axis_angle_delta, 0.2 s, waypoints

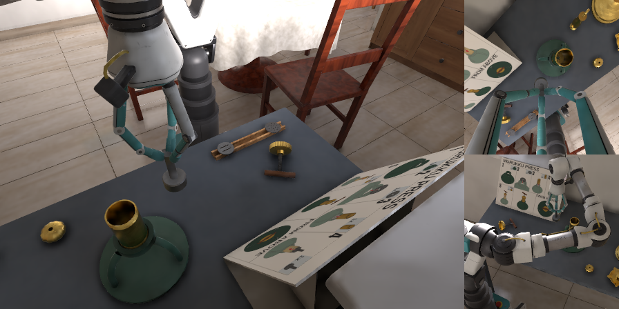R 494 -234 246, 0 0 -100, -91 -40 0, 8, tips 0 -11 199, 10 6 199, -7 4 199. Camera 792 -283 560, -59 33 -74, 47 88 2

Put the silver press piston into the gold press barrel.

position: 1.7 -5.6 3.1; rotation: -0.03 -0.03 1.00 9.2; gripper: 0.7; thumb: 0.0 1.5 -0.6; index: -1.9 -1.3 -0.9; middle: 1.9 -1.1 -0.9
